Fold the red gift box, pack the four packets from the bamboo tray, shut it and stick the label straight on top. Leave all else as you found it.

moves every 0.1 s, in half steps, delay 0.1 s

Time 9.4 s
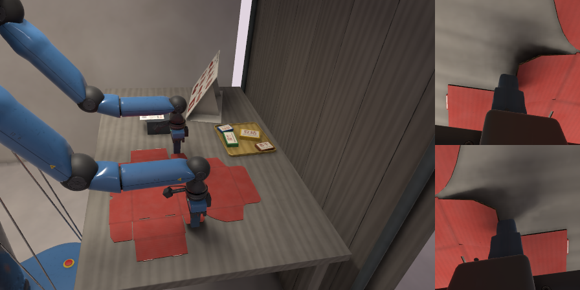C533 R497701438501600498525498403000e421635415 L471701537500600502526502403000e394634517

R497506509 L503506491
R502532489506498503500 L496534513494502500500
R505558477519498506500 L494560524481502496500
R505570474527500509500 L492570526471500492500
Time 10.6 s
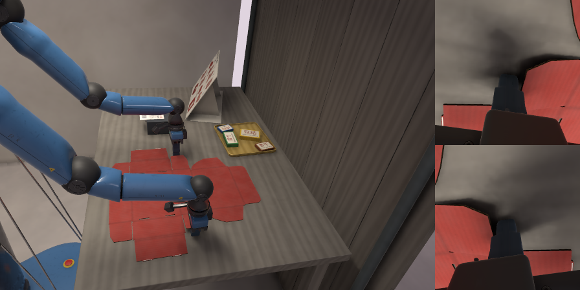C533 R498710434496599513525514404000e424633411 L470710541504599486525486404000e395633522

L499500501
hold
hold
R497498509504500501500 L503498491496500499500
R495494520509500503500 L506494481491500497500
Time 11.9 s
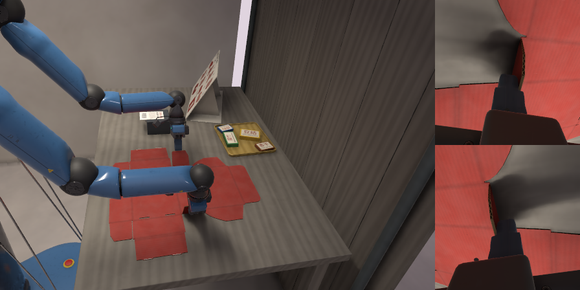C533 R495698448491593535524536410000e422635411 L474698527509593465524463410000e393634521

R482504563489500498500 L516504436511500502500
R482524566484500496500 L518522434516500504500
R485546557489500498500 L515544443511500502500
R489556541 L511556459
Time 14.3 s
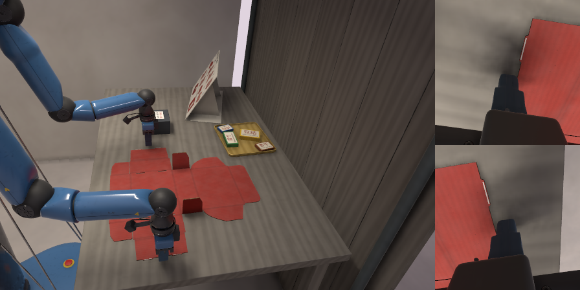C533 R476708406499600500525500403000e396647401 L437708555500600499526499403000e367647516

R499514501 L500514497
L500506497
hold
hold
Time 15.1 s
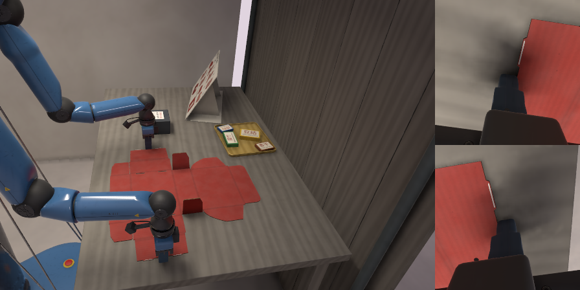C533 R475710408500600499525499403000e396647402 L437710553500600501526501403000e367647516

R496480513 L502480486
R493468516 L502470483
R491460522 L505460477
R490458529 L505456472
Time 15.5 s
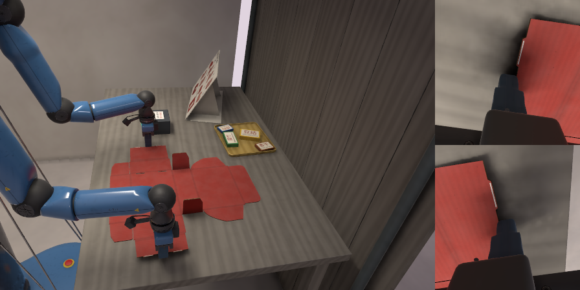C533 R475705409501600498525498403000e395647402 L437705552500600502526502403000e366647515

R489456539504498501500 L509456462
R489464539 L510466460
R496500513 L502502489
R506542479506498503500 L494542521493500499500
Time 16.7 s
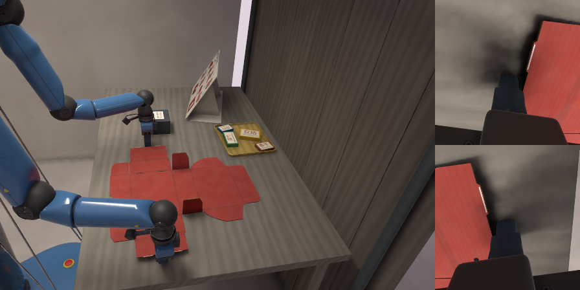C533 R475710407497599513526514404000e398647400 L436710554504599486526485404000e367646519

R495494517510500504500 L503494476490500499500
R494482519520500505500 L503482476480500495500
R494470521529500508500 L503470476470500491500
R491462533530498509500 L507464466470500491500
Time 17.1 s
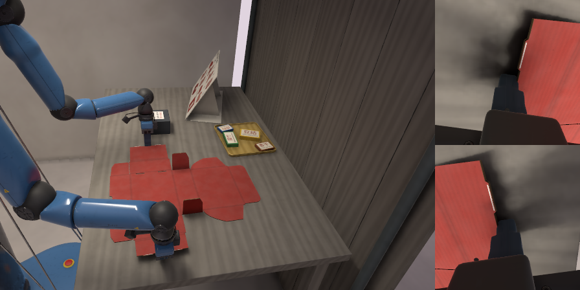C533 R475707409494597524525524406000e398646399 L437707551507597476525475407000e367646519

R487460543524498506500 L511462456476500494500
R485464554 L514466444
R485468557499500501500 L515468443501500501500
R485476554491500497500 L514474447509500503500
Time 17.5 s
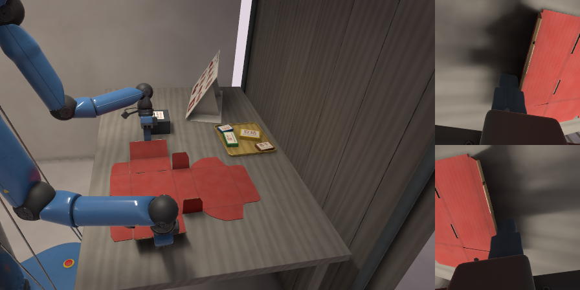C533 R472699418491593536524537410000e398646399 L439699542510593464524463410000e367646519

R485484546490500496500 L511482456510500504500
R490490531493500499500 L507492469506500503500
R498500511497500500500 L501502490504500501500
R512514464491500497500 L490514537511500502500
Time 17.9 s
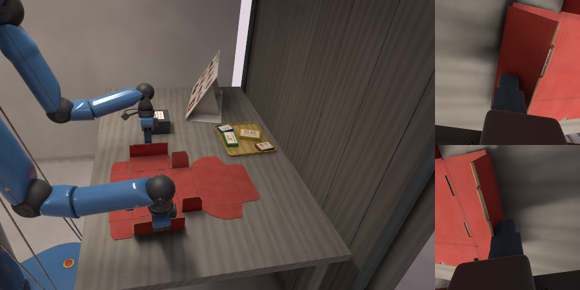C533 R470695426492595529525530408000e396647402 L441696534508595470525469408000e366647515

R519524419479500494500 L474522583521500506500
R499520395463500490500 L448520591537500510500
R467512395454500487500 L419512572544500511500
R421504426470500491500 L395504525531500507500
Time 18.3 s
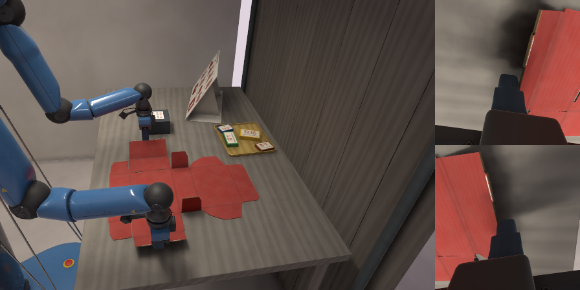C533 R471700409497600509526510404000e394647401 L433700549502599490526490404000e364647515

R388502464 L386502475
R387510504496500499500 L403510440
R405522537 L436522419
R442534571 L486534410
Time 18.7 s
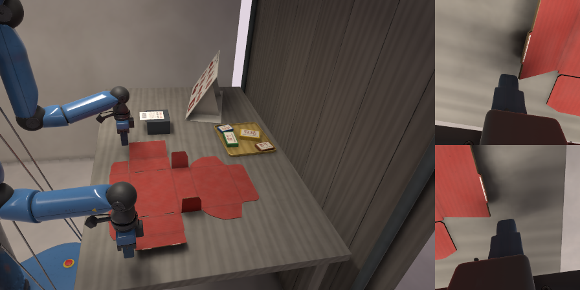C533 R451701403500600500526500403000e372650400 L413701544501600500526499404000e345650504

R472542589 L521542410
R492540564 L525540441
R498534528 L512534476499500501500
R499518507 L504518493
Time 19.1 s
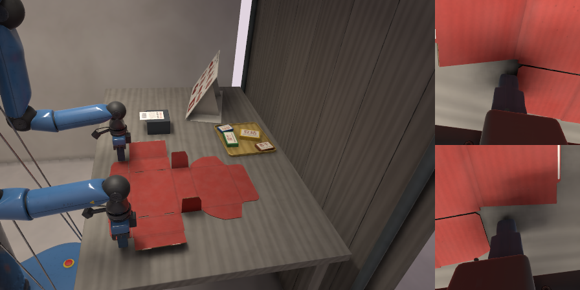C533 R443710418500600499526499403000e365650398 L414710527500600500526500404000e337650502

hold
hold
hold
R497492506 L497496509
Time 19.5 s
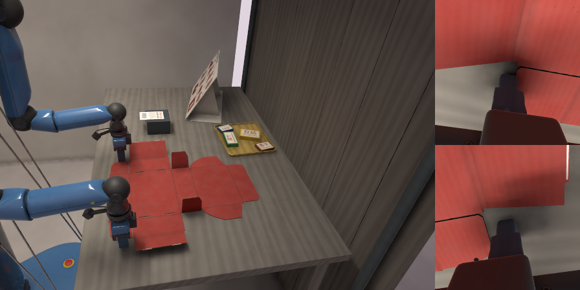C533 R443710419501600500526499403000e366650398 L414710527500600500526500404000e338650502

R496482513 L495486514
R499494513 L496498513
R499516507 L499518504
R499518501 L500518500
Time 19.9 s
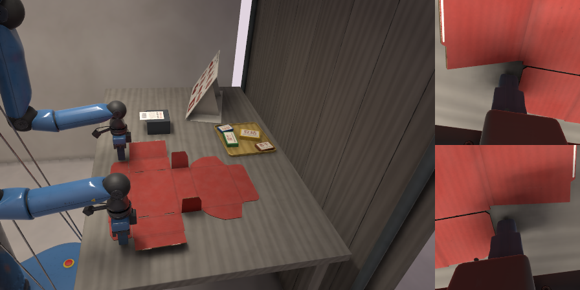C533 R442710421500600500526500403000e365650398 L413710529500600499526500404000e338650502

hold
hold
R498506511 L502506489
R494504521 L506504479
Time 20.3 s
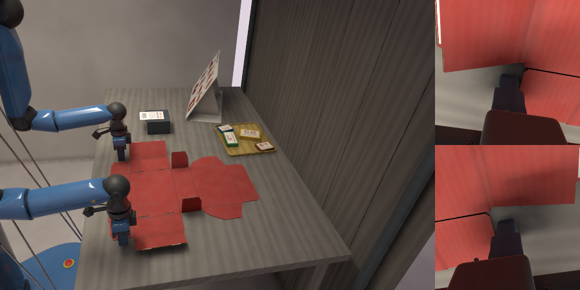C533 R442710421500600500526500403000e366650398 L413710529500600500526500404000e338650502

R495500520 L505500480
R498492511 L505492489
R498480514 L504480487
R496468516 L505468483
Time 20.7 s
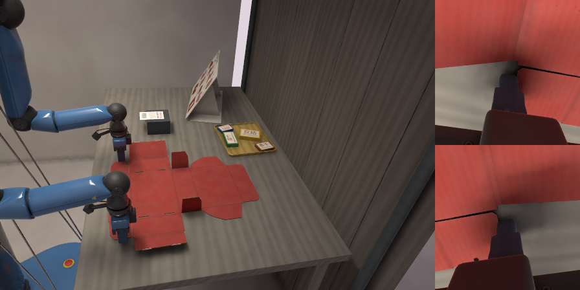C533 R441710423500600498526498403000e366650398 L414710527499600501527501404000e338650502

R494460521 L505460477
R494458527 L506458473
R493464531 L509464470
R494476527 L508476471
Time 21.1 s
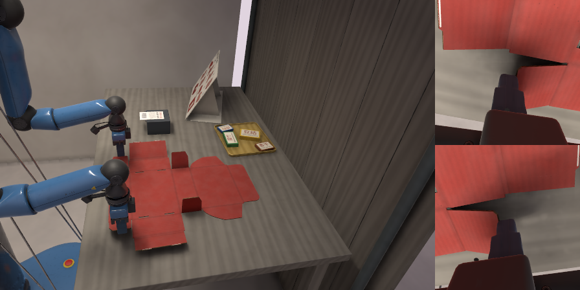C533 R441700425501600498526497403000e366650398 L414700524500600502527502404000e338650502

R497502509 L501504493
R504532487507498501500 L496534516493502499500
R509558476519498506500 L494558524481502496500
R508568474530500509500 L494568524471500492500
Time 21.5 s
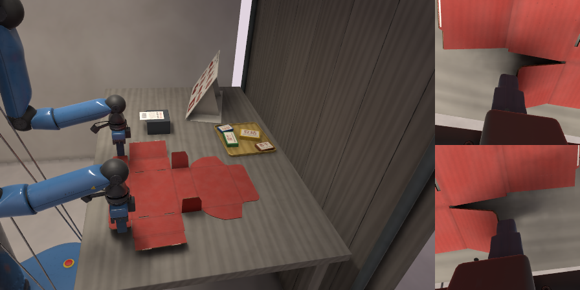C533 R441702424500600501526501404000e366650398 L414702525500600499526499403000e338650502

R505546486523500505500 L496546516479500494500
R503516494 L499514507
L499500501499500499500
hold
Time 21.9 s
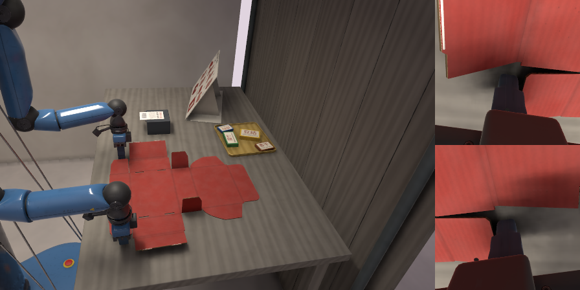C533 R442710422497599514526514405000e365650399 L413710528504599486526486404000e339650501

R499500501 L501498499
R497498509504500501500 L507498490496500499500
R496494516510500504500 L509496481491500497500
R495484520519502506500 L506484479480500495500
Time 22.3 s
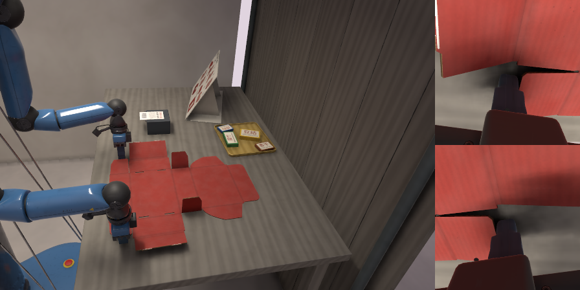C533 R442710423496599516526516405000e365650399 L414710526504599484526483405000e339650501

R494470524529500508500 L506470476470500491500
R491462533531500507500 L507462466469502493500
R489462544526500508500 L511462456476502494500
R485466554511500505500 L512468446
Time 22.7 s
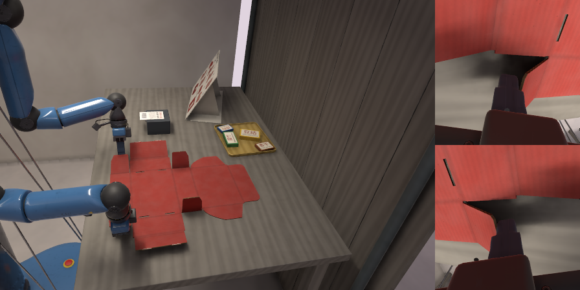C533 R440703428491594534524535410000e366650399 L415702521509594466524465410000e341650502

R488464554499500499500 L515466446501500501500
R483474556494500497500 L515474443506500503500
R482486560494500497500 L515486440506500503500
R482506563489500498500 L516504436511500502500
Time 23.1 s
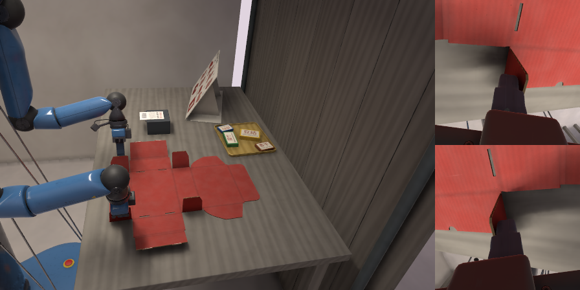C533 R437696440491594533525534409000e366650398 L419697509509594467524466409000e339650502

R482524566484500496500 L518524434516500504500
R486546556489500498500 L515544446
R489556541 L513556460503500500500
R492544523 L508544477
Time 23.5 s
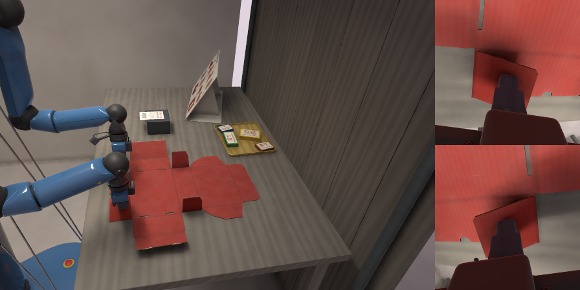C533 R434703453493597524525525407000e369650398 L422703496507597475525474407000e339650504

L503518491
R503480491 L497478509
R506448479 L494448521
R511440459 L489440541
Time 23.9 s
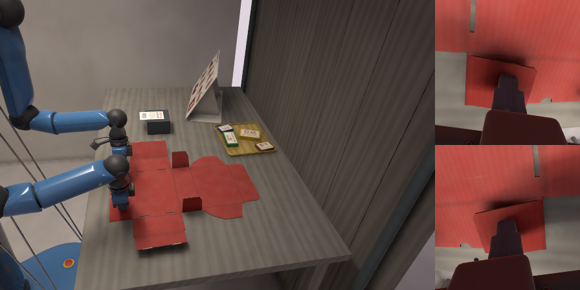C533 R433704454493597525525526407000e369650398 L422704496507597475525474407000e339650504

R516448439 L482448560
R521466421494500500500 L479466579506500503500
R523484417489500498500 L477484583510500504500
R514496447 L485496554509500503500
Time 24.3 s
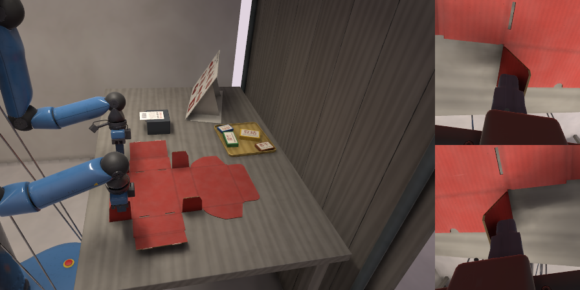C533 R437694440494597523525524406000e367650398 L419694510506597477525476406000e339650503

R504500481 L495500520
hold
hold
hold
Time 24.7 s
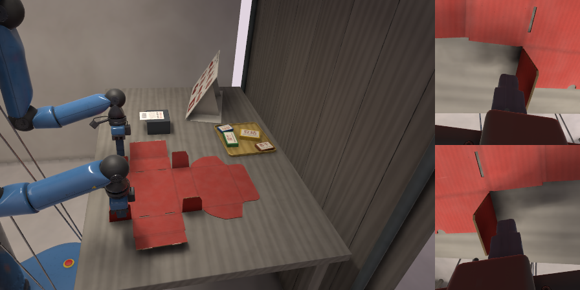C533 R438694435494598521525521406000e367650398 L417694514506598480525479406000e339650502

hold
R511474500494484480500 L487498505507520496500
R521452504487468461500 L475498507515540492500
R522448518489458459500 L468498508518546489500
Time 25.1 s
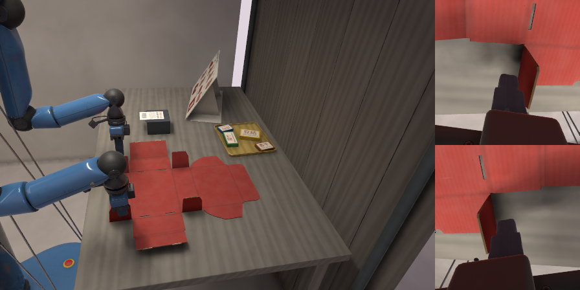C533 R440690435503598517535515408000e366650398 L416694515506598483515482403000e338650502

R521458536495452468540 L469496510519546488500
R522474559501446482540 L471498508519546488500
R521490577505442494540 L473500505520546491500
R520498587507440501540 L476500502520546491500
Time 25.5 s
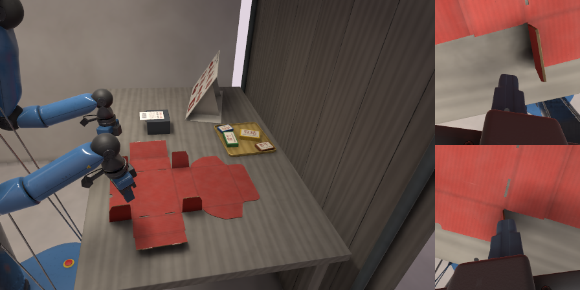C533 R445683445516597519569503427004e367650397 L409693517510599494479497402000e328648500

R519502589507438504540 L477502501518546489500
R516508589506440503540 L479504496518546489500
R513518589501440501540 L478504491518546489500
R510536589497440497539 L480504487518546489500
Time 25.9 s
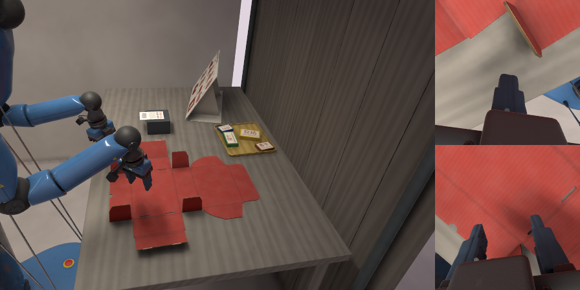C533 R448684462505596527592506461054e381650405 L405694517516599503451511414000e317646498

R510554589494442495500 L484506482518546489500
R510568589490444493500 L487510479518546489500
R510572583490446493500 L487510479518546489500
R505568562493460493500 L488510478518546489500
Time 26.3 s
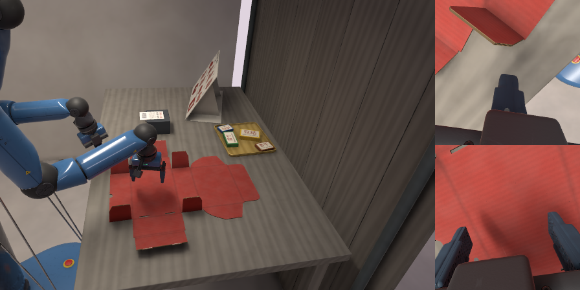C533 R451697484495598521600503510093e393646417 L401695512528596509423528443000e306641501

R503562538496476493500 L493510475518544489500
R501554517498488496500 L514518467514538491500
R502546504 L537524463510528493500
R501528499 L542514479506514497500
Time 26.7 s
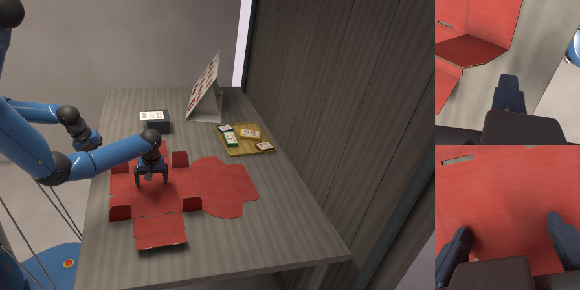C533 R452709492495598517597500526093e398643426 L401698507537592511413538470000e300638509

L537500499
L534482510497500506500
L534468510497500509500
L546462513497500509500
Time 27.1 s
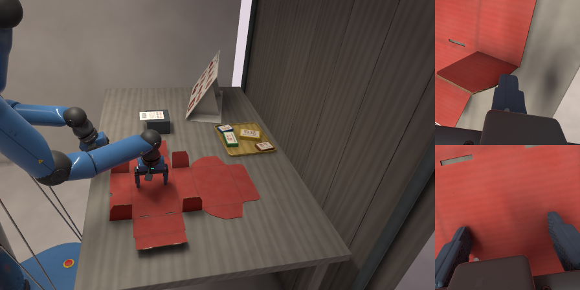C533 R452709492496598517596500526093e399642426 L409697505536593510411538476000e307642509

L557464515496500510500
L569470518495498511500
L574480520496498513500
L576492522498500511500
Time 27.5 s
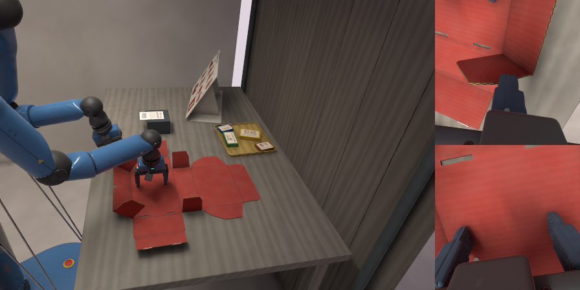C533 R452709492496598517597500526093e399642426 L420690508529595508408530475000e322647505

L573504522498500511500
L567510519496500510500
L557512518497498509500
L539516511499500507500
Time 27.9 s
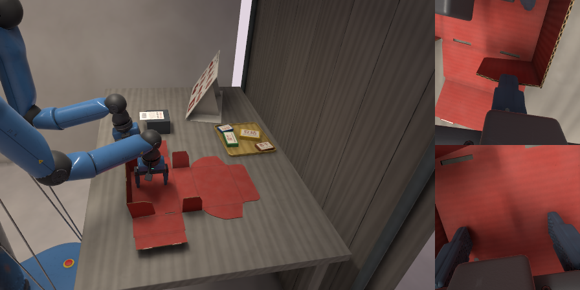C533 R452709492496598517597500526093e399642426 L434690512521598505406522475000e342650504

L520520505
L507516504
hold
hold
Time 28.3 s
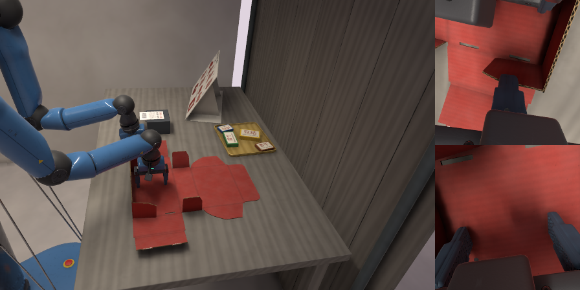C533 R452709492496598517597500526093e399642426 L437692513519598505405520475000e349650504

R497470489501500493460 L501512501
R491418480504500484460
R478386480506502481460
R457392476504502484500 L501510501500498500500
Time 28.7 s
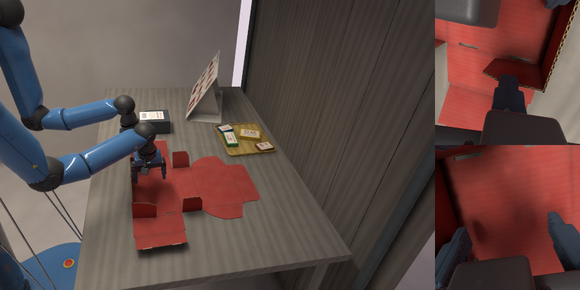C533 R450698490503598519596492526093e394645422 L438692513518598505405519475000e349650504

R434442474501500493460
R419500476499500504463
R439552486495502517500
R472578498492502523460
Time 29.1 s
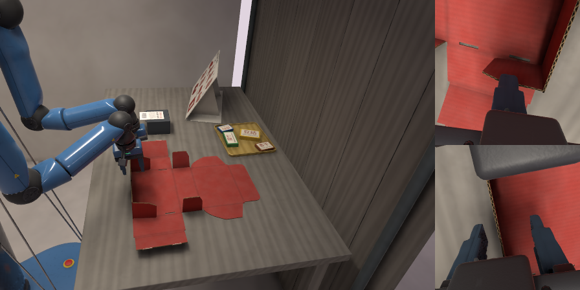C533 R437688485507598520596488526053e384648414 L438692513518598505405519474000e349650504

R494558503495500517460
R501522501499500507470
hold
L499512501
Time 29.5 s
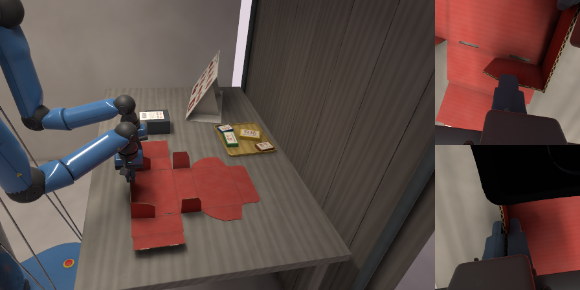C533 R434699485495598517597500525007e385648415 L438692513518598505405519474000e349650504

hold
hold
hold
L530476506500502503540
R500502497 L563446512499504507540
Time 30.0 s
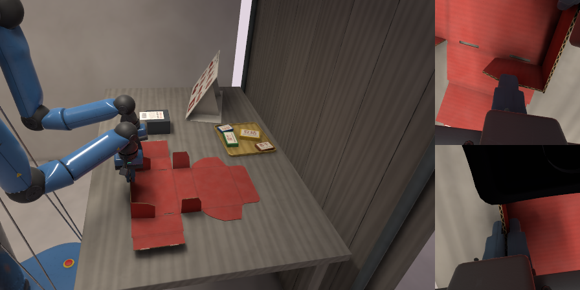C533 R434699485496598517597500525007e385648415 L438692513518598505405519474000e349650504

R501504499 L594454520497502509540
L610484526496500510540
R503506500500500500500 L616496529499500510540
L610502529499500510540
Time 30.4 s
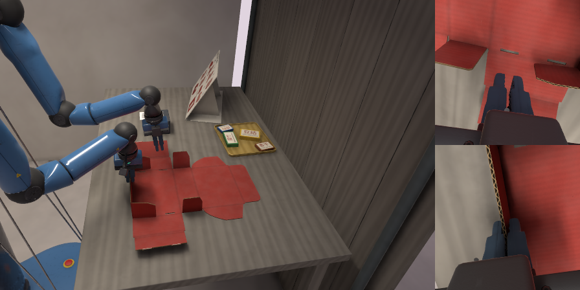C533 R433699485496598517597500525007e384648414 L459684518511599502404511475016e372646507

R501508499 L586530523497500509540
R503508497500502500500 L559562516497500509540
R503510497 L530584509497500509540
L510586501497500509528
